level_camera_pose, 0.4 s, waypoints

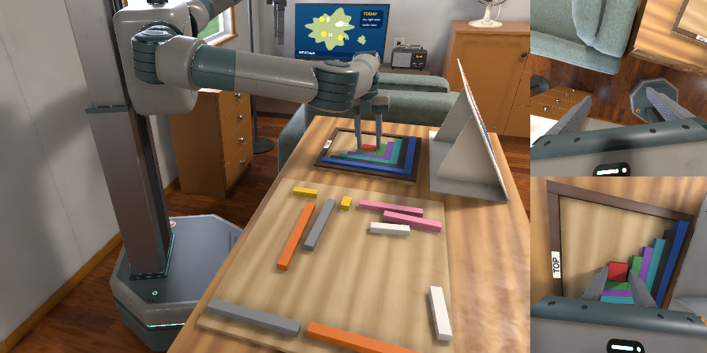R 318 557 1121, 13 99 -5, 92 -14 -37, 48. L 45 303 1571, 0 100 0, 7 0 -100, 128. Base. Camera 595, -2 51 86, 100 3 0
R579639530513599495592486463048 L511576643500600500507500400128 B500500500

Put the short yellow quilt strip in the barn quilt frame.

R581639530513599495592486463048
